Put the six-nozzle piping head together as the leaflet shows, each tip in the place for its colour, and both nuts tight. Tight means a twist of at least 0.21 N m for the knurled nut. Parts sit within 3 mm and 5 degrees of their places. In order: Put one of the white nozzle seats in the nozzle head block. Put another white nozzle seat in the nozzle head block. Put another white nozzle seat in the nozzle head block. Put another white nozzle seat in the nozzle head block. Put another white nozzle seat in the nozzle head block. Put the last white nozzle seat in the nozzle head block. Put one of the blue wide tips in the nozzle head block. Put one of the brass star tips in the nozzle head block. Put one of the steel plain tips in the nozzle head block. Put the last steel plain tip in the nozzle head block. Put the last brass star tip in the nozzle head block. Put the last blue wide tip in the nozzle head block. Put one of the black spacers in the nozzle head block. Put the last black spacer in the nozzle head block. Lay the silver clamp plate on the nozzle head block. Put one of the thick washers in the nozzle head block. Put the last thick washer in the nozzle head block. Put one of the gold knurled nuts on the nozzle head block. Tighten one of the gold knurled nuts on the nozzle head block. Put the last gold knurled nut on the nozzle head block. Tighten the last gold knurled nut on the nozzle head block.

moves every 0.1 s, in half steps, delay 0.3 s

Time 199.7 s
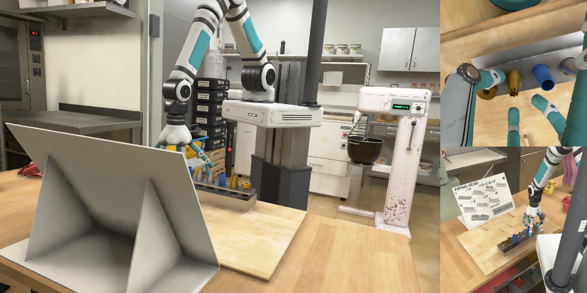C511 R471569489500600500492500400053t500467646i613463629m521528646r480528646l388464630e506421533

R452498529
R440498500
R455500466
R480500450
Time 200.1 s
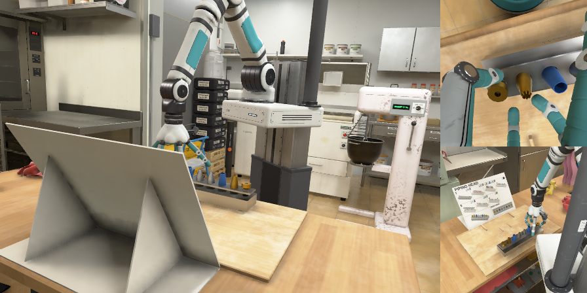C511 R467569494500600500492500400055t500464646i613463629m521528646r480528646l388464630e504420535

R506498468
R520496497
R518496517
R517498530t500500501
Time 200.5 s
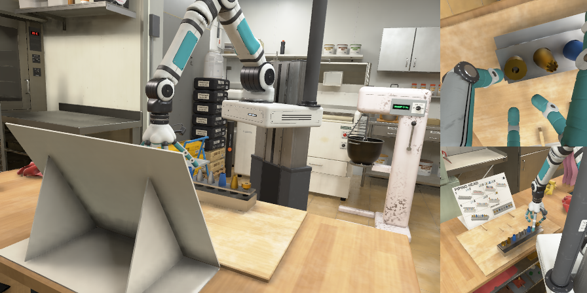C511 R458569488501600500492500400055t500464646i613463629m521528646r480528646l388464630e500424532

R526498531
R533498520t500498501
R534500505
R531500492
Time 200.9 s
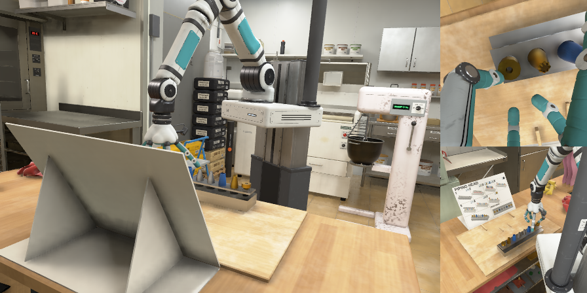C511 R460569489500600500493500400053t500466646i613463629m521528646r480528646l388464630e501423533

R520500480t500504499
R512498476t500506499
R513498490
R514498512t500508498
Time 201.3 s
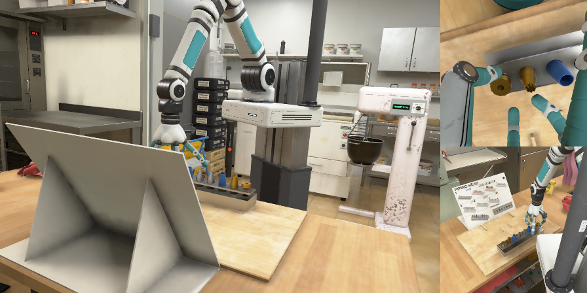C511 R467569491500600500493500400058t500460648i613463629m521528646r480528646l388464630e504421533

R498498537t500506498
R476498548t500501499
R452498529t500498500
R442500499
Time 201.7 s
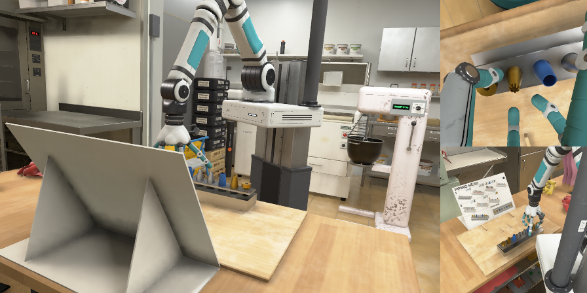C511 R470569489500600500492500400054t500465647i613463629m521528646r480528646l388464630e506421532

R456500465
R480498450
R506496468
R520498497
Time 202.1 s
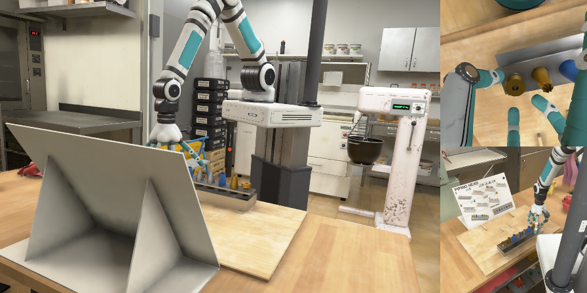C511 R461569494500600500492500400054t500465646i613463629m521528646r480528646l388464630e501422535

R518496517
R517500530t500499501
R526500531
R532500523t500496502
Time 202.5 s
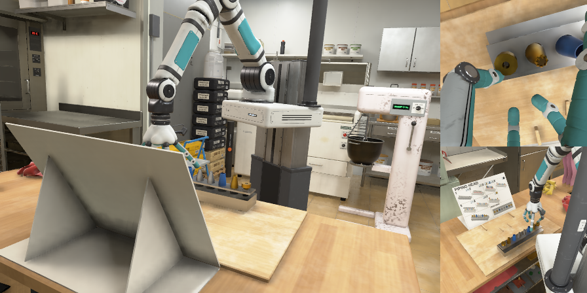C511 R459569486500600500493500400054t500466646i613463629m521528646r480528646l388464630e501424532

R542500509t500497501
R534498492
R520498480t500504499
R512500476
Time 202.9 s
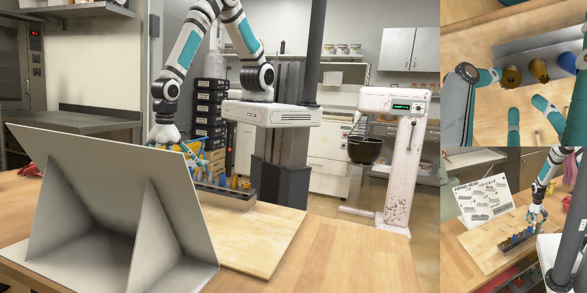C511 R463569492500600500493500400056t500462648i613463629m521528646r480528646l388464630e502422534

R514500492t500506498
R514498512t500508497
R498496537t500506498
R479496548t500501500
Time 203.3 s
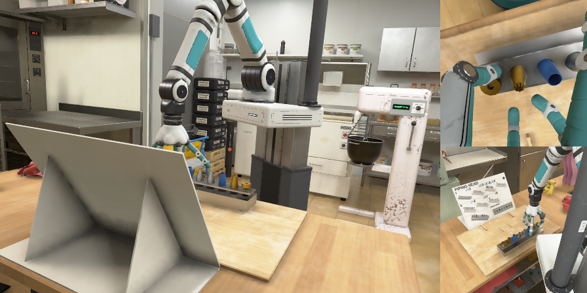C511 R469569488500600501492501400058t500459648i613463629m521528646r480528646l388464630e505422532

R481498534t500498501
hold
hold
hold
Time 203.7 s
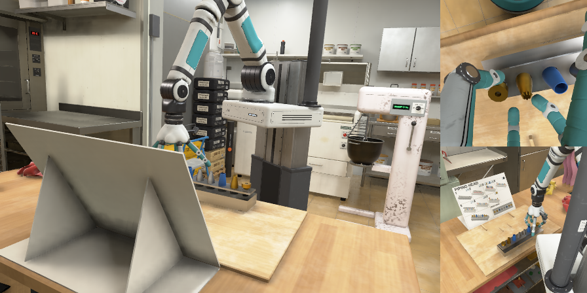C511 R468569494500600500492500400053t500467646i613463629m521528646r480528646l388464630e504420535

R470498497
R446498488
R455500466
R480500453
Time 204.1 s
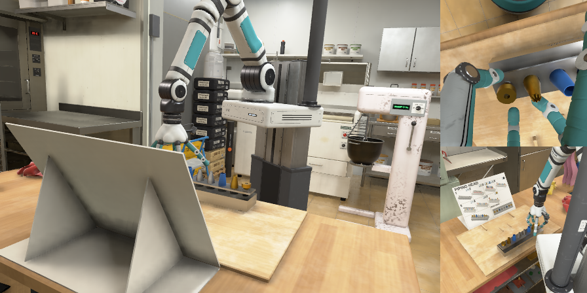C511 R467569495500600500492500400054t500465647i613463629m521528646r480528646l388464630e504420535

R505498466
R519496496
R518496517
R518498531
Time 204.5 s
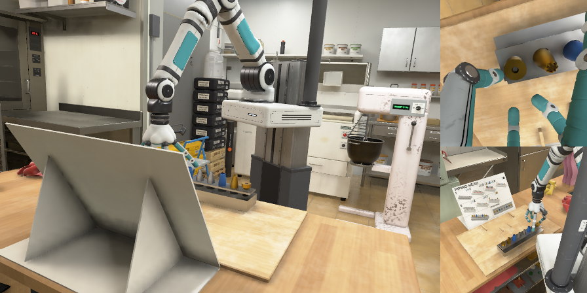C511 R458569488501600500492500400054t500465647i613463629m521528646r480528646l388464630e500424532

R527500532t500496501
R531500522t500496501
R538500507t500499500
R533498490
